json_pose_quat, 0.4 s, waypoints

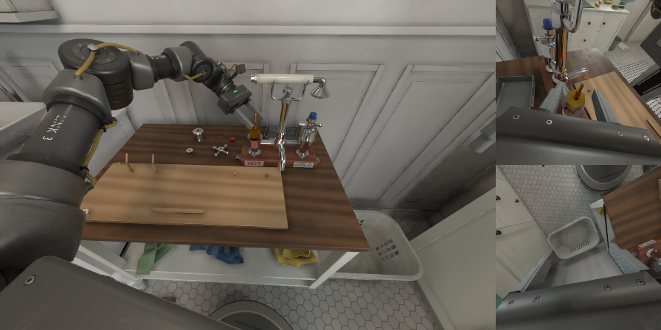R 473 -360 271, 0 0 -100, 0 100 0, 110. L 624 140 163, -29 -79 -53, -94 34 0, 54. Base. Head 16 44. Camera 129 23 456, 69 20 -70, 27 -96 0
{"right": {"position": [0.473, -0.360, 0.271], "rotation": [0.002, 0.000, 1.000, 0.001], "gripper": 0.110}, "left": {"position": [0.624, 0.140, 0.163], "rotation": [0.395, 0.504, -0.717, 0.276], "gripper": 0.054}, "base": [0.000, 0.000, 0.000], "head": [0.279, 0.771]}

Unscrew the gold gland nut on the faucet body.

{"left": {"position": [0.625, 0.141, 0.129], "rotation": [0.384, 0.532, -0.696, 0.291]}}
